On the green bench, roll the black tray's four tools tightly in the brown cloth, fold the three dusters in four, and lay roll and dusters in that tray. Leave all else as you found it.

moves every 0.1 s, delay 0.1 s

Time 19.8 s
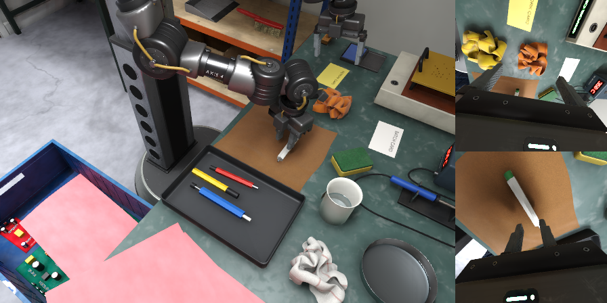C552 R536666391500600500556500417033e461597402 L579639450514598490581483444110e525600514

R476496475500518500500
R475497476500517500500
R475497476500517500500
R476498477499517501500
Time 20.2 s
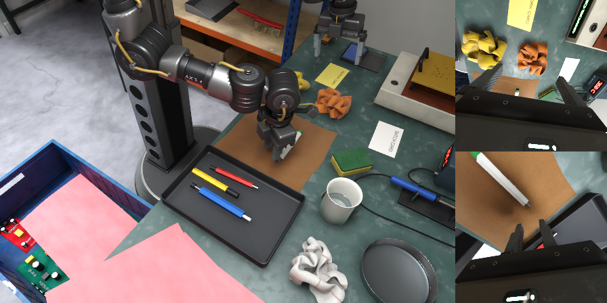C552 R526665382500600501535500406033e454599403 L579639450514598490581483444110e525600514

R478499478499518501500
R479500478500517500500
R478501479500517500500
R477502479500517500500
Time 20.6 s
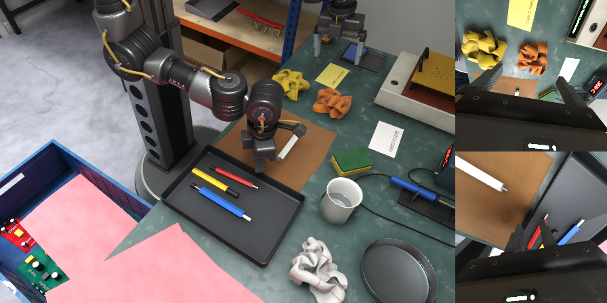C552 R515664371500600500507500400033e446601404 L579639450514598490581483444110e525600514

R475502477500518500500
R475502477499517500500
R474504477499517501500
R476504478500517500500
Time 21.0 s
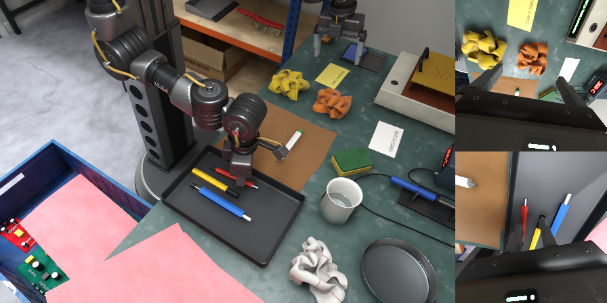C552 R506665363500600500484500401033e442601405 L579639450514598490581483444110e525600514

R478504480500517500500
R481504483500517500500
R484504485500517501500
R488505490500517501500
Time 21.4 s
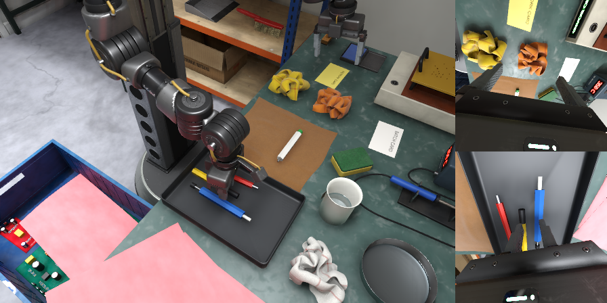C552 R496667354500600501456501410033e439601406 L579639450514598490581483444110e525600514

R493505493499516500500
R496506497499510500500
R499507499
R500508500
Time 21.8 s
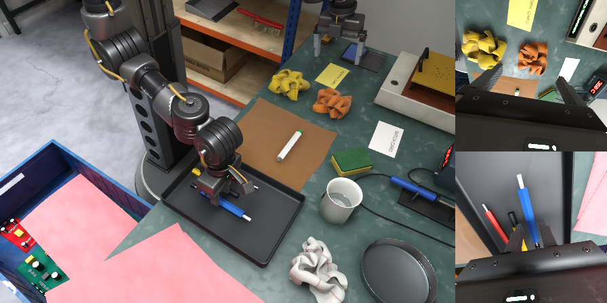C552 R494670352500600500443500418033e439601406 L579639450514598490581483444110e525600514

R500508500500500500500
R500509500
R500510500
R500512500
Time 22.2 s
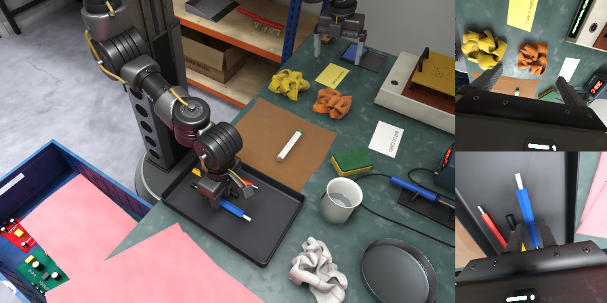C552 R494674352500600500443500418033e440601405 L579639450514598490581483444110e525600514

R500511500
R500507501
hold
hold
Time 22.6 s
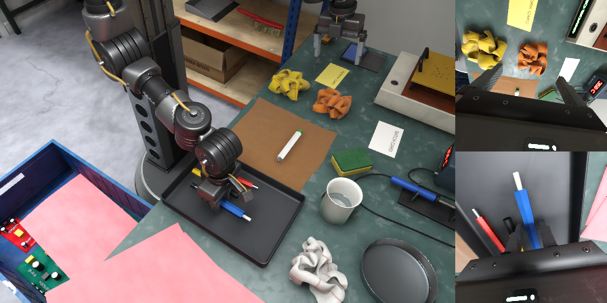C552 R494677352500600500443500418033e440601404 L579639450514598490581483444110e525600514

hold
hold
R500501501500500500495
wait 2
R501500500500500500495
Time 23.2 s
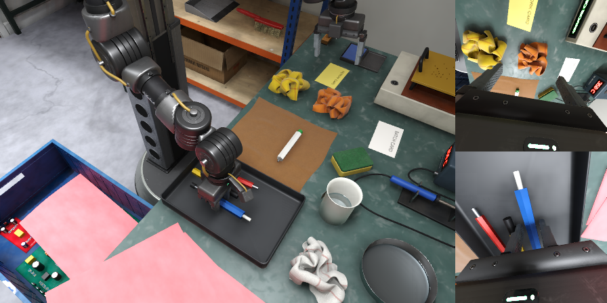C552 R494677352500600500443500418028e440601404 L579639450514598490581483444110e525600514

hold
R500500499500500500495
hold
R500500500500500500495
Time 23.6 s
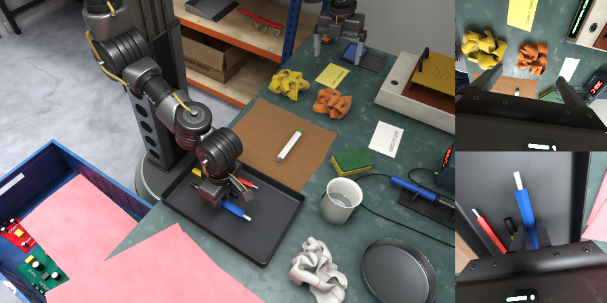C552 R494678352500600500443500418021e440601404 L579639450514598490581483444110e525600514

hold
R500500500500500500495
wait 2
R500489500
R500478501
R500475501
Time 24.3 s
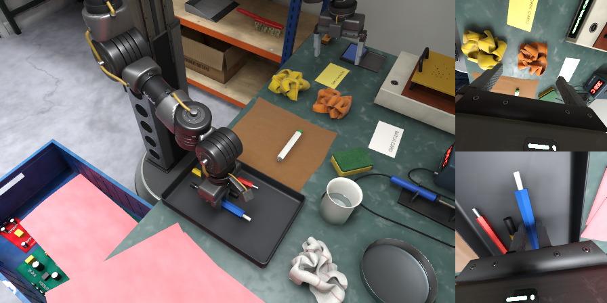C552 R494674352500600500443500418021e439601405 L579639450514598490581483444110e525600514

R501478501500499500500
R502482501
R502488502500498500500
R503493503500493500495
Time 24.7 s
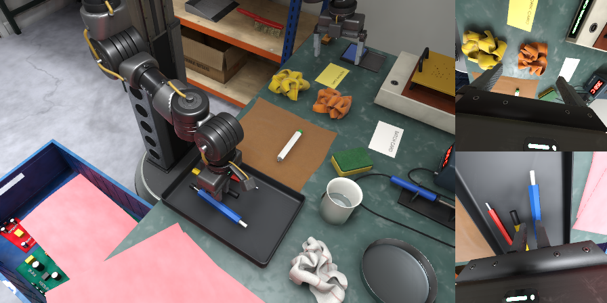C552 R494666353500600500444500417016e438601406 L579639450514598490581483444110e525600514

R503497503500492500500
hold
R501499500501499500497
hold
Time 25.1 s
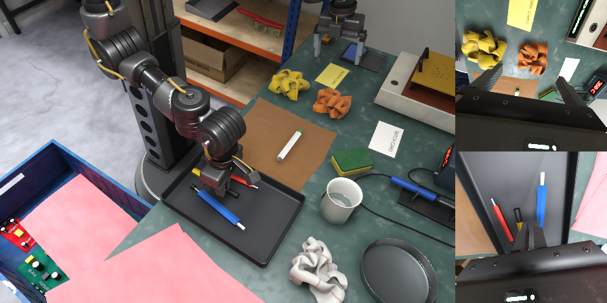C552 R495664354500600500450500413006e439601406 L579639450514598490581483444110e525600514

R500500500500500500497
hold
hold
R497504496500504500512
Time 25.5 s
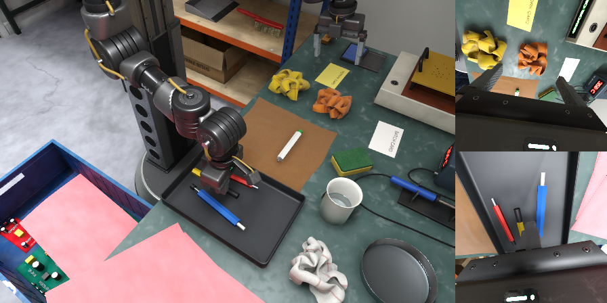C552 R495664354500600500451500413000e439601406 L579639450514598490581483444110e525600514

R494509491500508500524
R493511489500510500500
R494512491500510500534
R496511494500510500500
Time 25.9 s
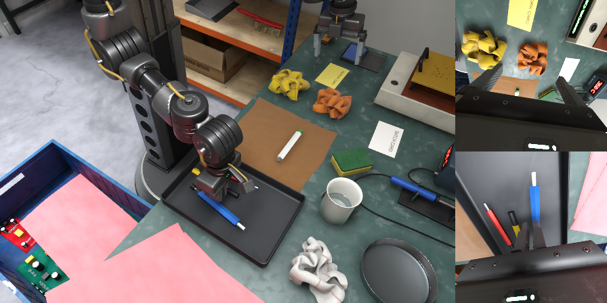C552 R493668350500600500441500419023e440601405 L579639450514598490581483444110e525600514

R497511496499510500500
R499511498
R499511500500502500500
R500510500
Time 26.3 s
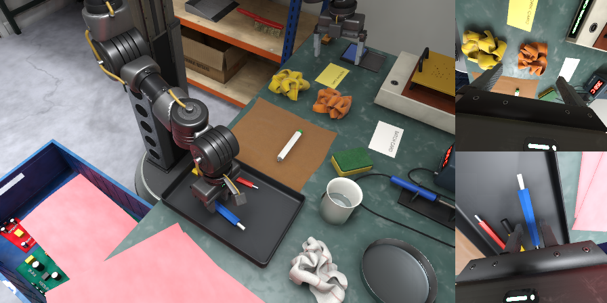C552 R492673349500600500433500426036e440601404 L579639450514598490581483444110e525600514

R500510500
R500510500
R500509500
R500505500
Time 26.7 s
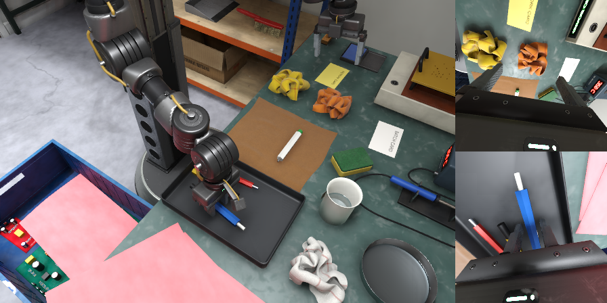C552 R492677349500600500432500426036e441601404 L579639450514598490581483444110e525600514

R500502500
hold
hold
R500500500500500500493
hold
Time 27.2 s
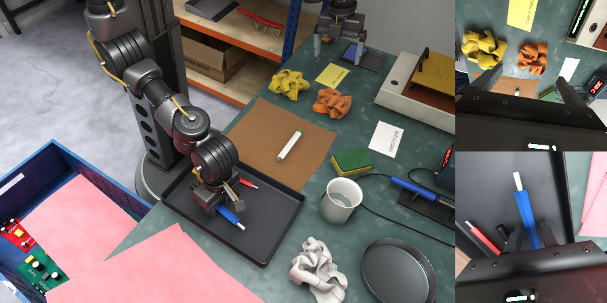C552 R492678349500600500432500426036e442601404 L579639450514598490581483444110e525600514

hold
R500499500500500500493
R500499500500500500493
R500500500500500500493
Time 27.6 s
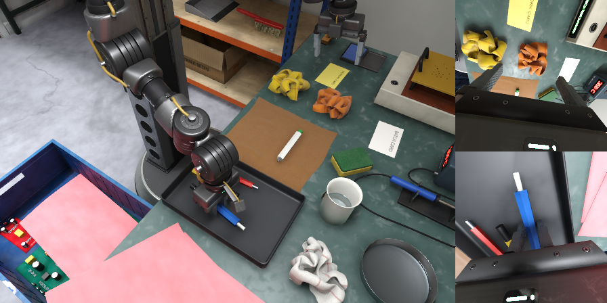C552 R492678349500600500432500426022e442601404 L579639450514598490581483444110e525600514

R500500500500500500493
hold
R500500500500500500493
R500500500500500500504
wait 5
R500498500
R500495500
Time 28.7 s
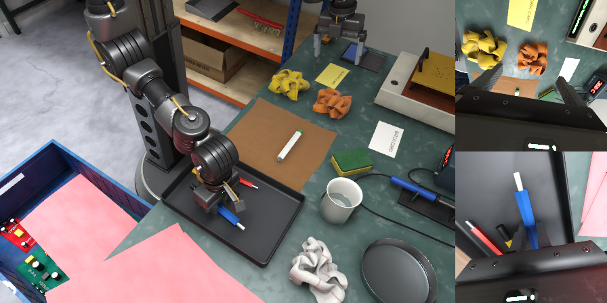C552 R492678349500600500432500426021e441601404 L579639450514598490581483444110e525600514

R500493500
R500492501
R500492501
R500494500
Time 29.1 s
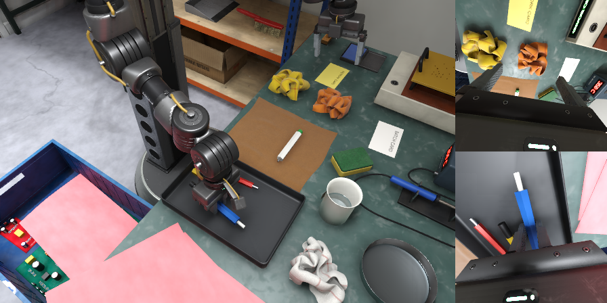C552 R492675349500600500432500426021e441601404 L579639450514598490581483444110e525600514

hold
R500499500
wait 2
R500491500500498500500
R500484501500497500500
